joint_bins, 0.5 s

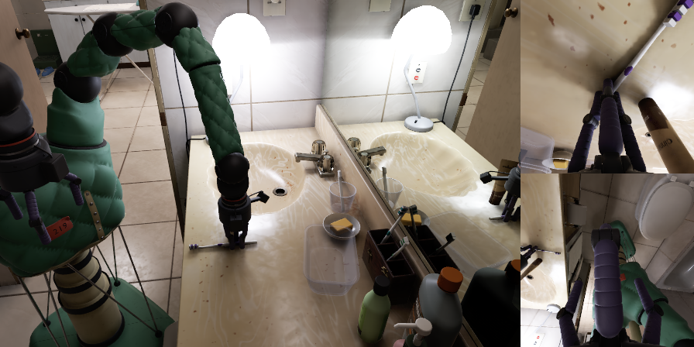R joints -15 11 9 112 -24 55 30, 433 -125 300, 0 0 -100, 0 -100 0, 102. L joints 11 40 23 87 -39 32 -52, 531 242 12, 0 0 -100, -97 -25 0, 17. Torso joints 248. Camera 1029 -278 725, -51 65 -56, 79 61 -1

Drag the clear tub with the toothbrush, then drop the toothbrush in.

128 128 128 128 128 128 128 255 124 117 125 133 133 135 126 19 128
